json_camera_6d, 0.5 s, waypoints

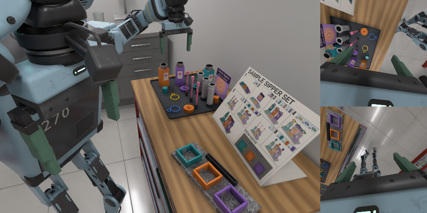R -107 41 295, 3 82 57, -47 51 -71, 110. L 69 -251 898, 3 82 57, -96 19 -22, 110. Base. Camera 658, -2 -82 -57
{"right": {"position": [-0.107, 0.041, 0.295], "rotation": [0.880, 0.253, -0.402, -0.474, 0.514, -0.715], "gripper": 0.110}, "left": {"position": [0.069, -0.251, 0.898], "rotation": [0.291, 0.534, -0.794, -0.956, 0.189, -0.224], "gripper": 0.110}, "base": [0.000, 0.000, 0.000]}

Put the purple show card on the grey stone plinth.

{"right": {"position": [-0.107, 0.041, 0.295], "rotation": [0.880, 0.253, -0.402, -0.474, 0.514, -0.715], "gripper": 0.110}, "left": {"position": [0.104, -0.247, 0.928], "rotation": [0.289, 0.495, -0.820, -0.954, 0.218, -0.204], "gripper": 0.064}, "base": [0.000, 0.000, 0.000]}
